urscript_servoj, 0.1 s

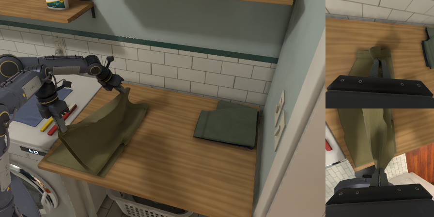R joints -55 30 -11 88 -18 82 32, 375 17 210, 6 -18 -98, 30 -94 19, 3. L joints -9 50 0 58 -29 44 41, 733 150 136, 54 -4 -84, 30 -92 24, 8. Torso joints 479. Base. Camera 157 -798 927, 51 58 -64, 75 -67 -1
servoj([-0.9603, 0.5278, -0.1862, 1.5369, -0.3197, 1.4366, 0.5627]) # right
rq_move(247) # right
servoj([-0.1576, 0.8747, 0.0046, 1.0062, -0.4999, 0.7668, 0.7087]) # left
rq_move(236) # left
set_torso([0.479])
set_base([0.000, 0.000, 0.0000])

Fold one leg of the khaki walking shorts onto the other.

servoj([-0.9849, 0.5603, -0.1757, 1.5579, -0.3288, 1.4046, 0.5870]) # right
rq_move(241) # right
servoj([-0.1246, 0.8604, 0.0157, 1.0428, -0.4742, 0.7315, 0.7180]) # left
rq_move(238) # left
set_base([0.000, 0.000, -0.0002])
